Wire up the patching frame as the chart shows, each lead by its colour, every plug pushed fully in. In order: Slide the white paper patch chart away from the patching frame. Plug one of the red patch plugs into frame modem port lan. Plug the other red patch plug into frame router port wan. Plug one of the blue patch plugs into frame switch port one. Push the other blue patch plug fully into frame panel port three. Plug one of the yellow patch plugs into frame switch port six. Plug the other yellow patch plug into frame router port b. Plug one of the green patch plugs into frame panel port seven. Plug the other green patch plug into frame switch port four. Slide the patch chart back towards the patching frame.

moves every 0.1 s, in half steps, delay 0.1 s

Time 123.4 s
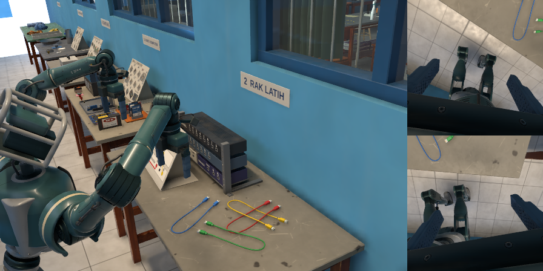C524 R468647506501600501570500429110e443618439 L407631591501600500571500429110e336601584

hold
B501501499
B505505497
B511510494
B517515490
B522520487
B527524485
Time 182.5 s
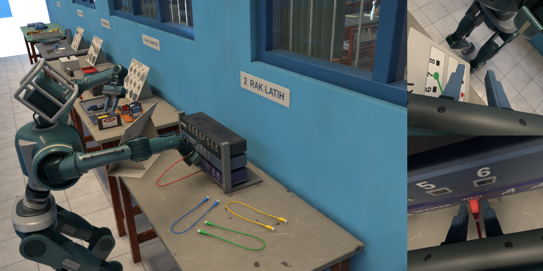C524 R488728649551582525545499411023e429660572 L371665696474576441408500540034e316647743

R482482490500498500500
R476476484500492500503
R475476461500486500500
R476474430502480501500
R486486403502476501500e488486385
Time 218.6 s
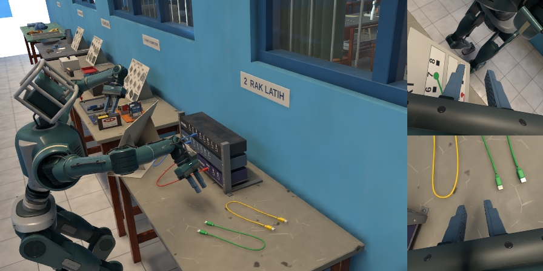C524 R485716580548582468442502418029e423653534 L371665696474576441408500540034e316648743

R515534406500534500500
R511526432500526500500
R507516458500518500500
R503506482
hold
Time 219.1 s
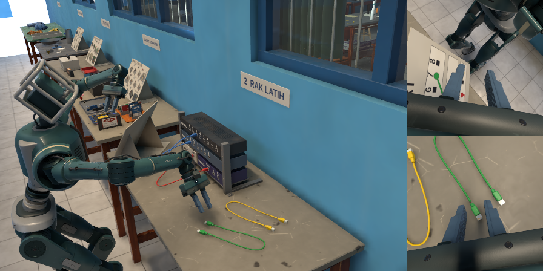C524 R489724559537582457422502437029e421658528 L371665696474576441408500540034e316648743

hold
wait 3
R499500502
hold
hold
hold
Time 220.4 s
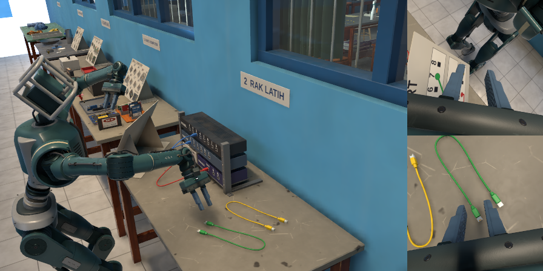C524 R489719558537582456422502438029e421654528 L371660696474576441408500540034e316644743

R500480500e502478501 L500480500e500478500
hold
L500500500
hold
hold
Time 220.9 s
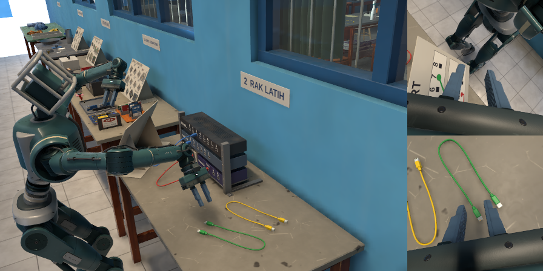C524 R489715558537582456422502438029e421649528 L371657696474576441408500540034e316639743

hold
B501498501
B504494503
B509488506
B514482510
B518476513
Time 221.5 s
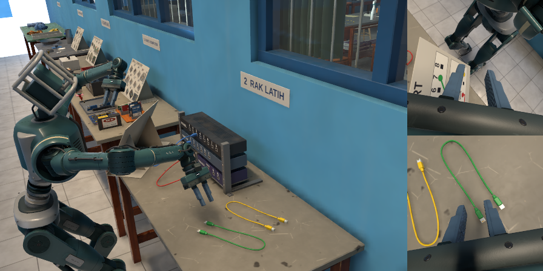C524 R492715558538582457422502437029e424649528 L373656695475576440408500539034e317639741

B521472515
B524468517
B525466519
B526465519
B527464519
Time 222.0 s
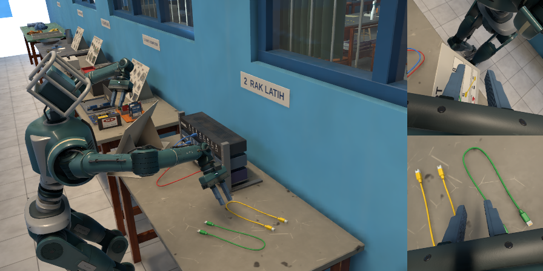C524 R511715558540582459426502433029e445649524 L385656688478576439406500534034e326639731

B526466518
B524468518
B521471516
B518475514
B515480511
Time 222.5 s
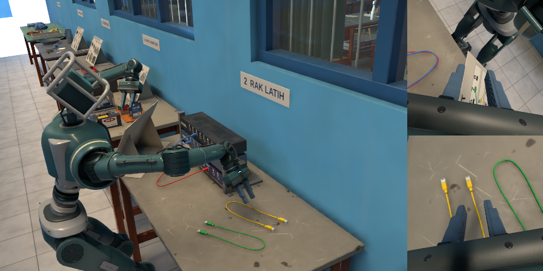C524 R533715560542582462431502428029e470649521 L398656681482576438404500527034e337639720

B511486508
B506492504
hold
hold
hold
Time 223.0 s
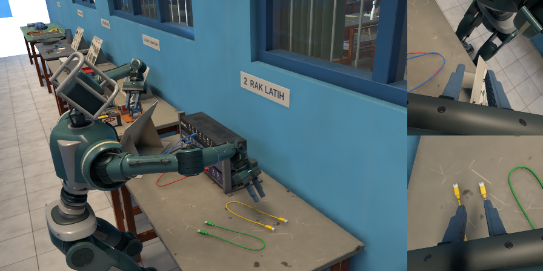C524 R542715561543582463433502426029e479649521 L404656679484576437403500525034e342639716

hold
hold
R515508501
R533516501500498500500
R559530503499496502500
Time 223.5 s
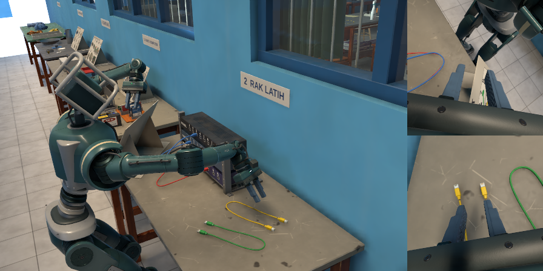C524 R543716561544582463433502426029e479649521 L403656679484576437403500525034e341639716

R579542503499496502500
R578554505497496501500
R561558504498496499500
R535550502500496500500
R515536501500496500500
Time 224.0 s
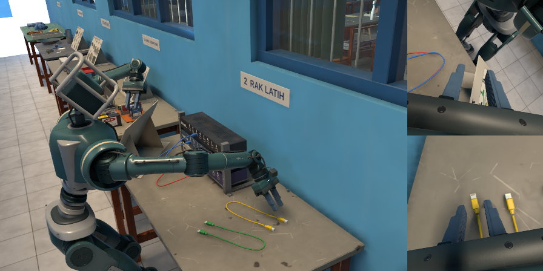C524 R561729561543582463435500424029e483658534 L404656679484576437403500525034e341639716

R504518502
hold
hold
hold
R503516495500498500500e500504504
R506534492e500510509
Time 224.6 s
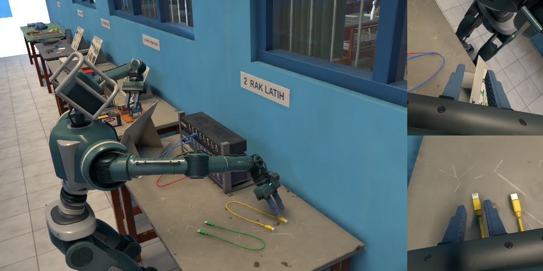C524 R561732562544582463436500423029e483661536 L404656679484576437403500525034e341639716

R508540493500498500500
R507538495
R504530496
R501516498
R500508500
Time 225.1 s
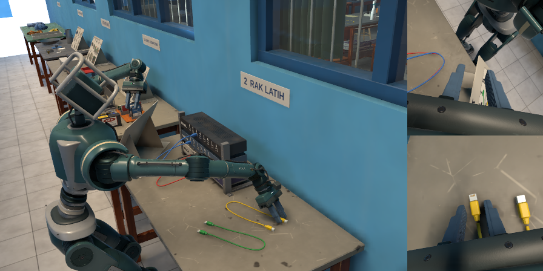C524 R563741560544582464437500422029e484666539 L404656679484576437403500525034e342639716

hold
hold
R497506501
R496504504500500500471
hold
hold
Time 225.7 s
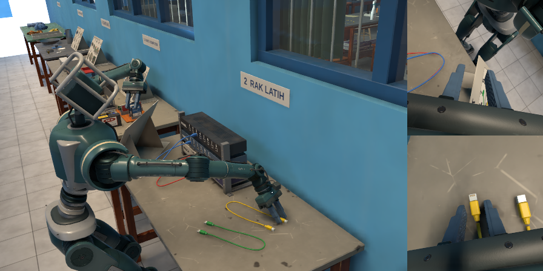C524 R563741560545581463437500422025e484666539 L404656679484576437403500525034e342639716

hold
hold
hold
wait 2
R495486502502494501500
R487464504502490501500
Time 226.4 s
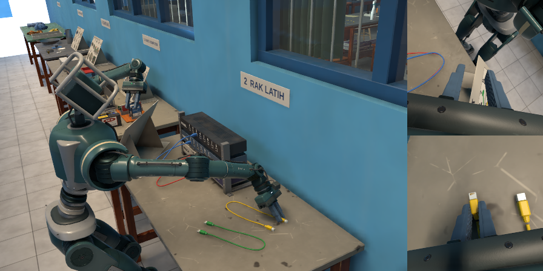C524 R563741560545581464437500422012e484666539 L403656679484576437403500525034e342639716

R466436510500484500500
R442418518500478500500
R427414522500474500500e481438430
R418420526497474501500
R411428531497474501500
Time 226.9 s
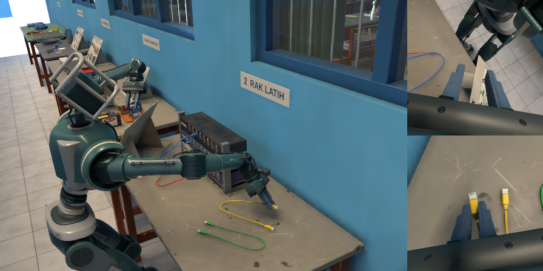C524 R551724564551582473451501413012e481653524 L404656679484576437403500525034e342639716

R405436538500476500500
R402442545500476500500
R400450548499474502500e487472485
R400456553499474502500e491470496
R396458556500474500500e496474509
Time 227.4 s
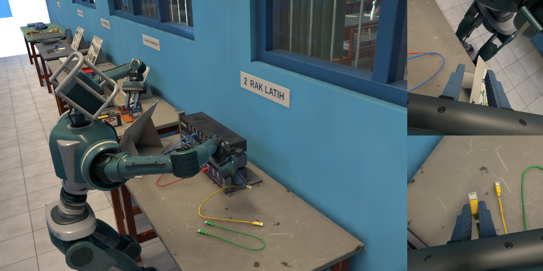C524 R526708575556581485473500404012e476645514 L404656679484576437403500525034e341639716

R398464561500474500500e501474521
R401470565499474502500e505472536
R403476573499474502500e509470554
R407484579500474500500e510472570
R413492589500474500500e511474586
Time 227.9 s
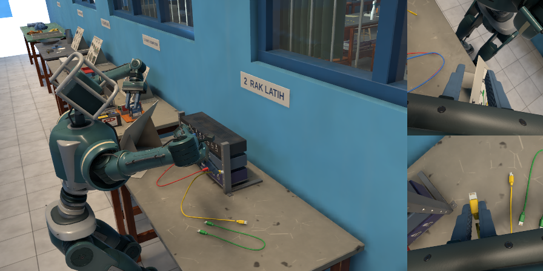C524 R500699592558581499498500400012e476638521 L404656679484576437403500525034e342639716

R423502596500474500500e510480597
R431512602500474500500e508492605
R440520607502474501500e503502606
R451532612502472501500e497510604
R465540610502472501500e495520596
